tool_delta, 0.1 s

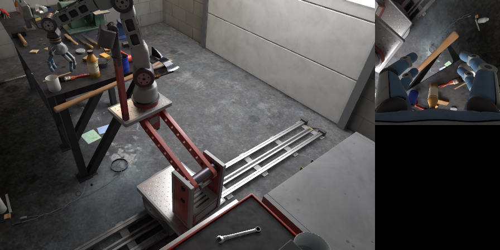R -668 793 1423, 1 100 0, -100 1 0, 84, tips 18 -47 147, 18 52 147, -18 52 147, -18 -52 147. Base. Camera 1054, 1 64 77, 100 -2 0

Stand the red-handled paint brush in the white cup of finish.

R453523528500500517490t500505500i500494500m500494500r500506500
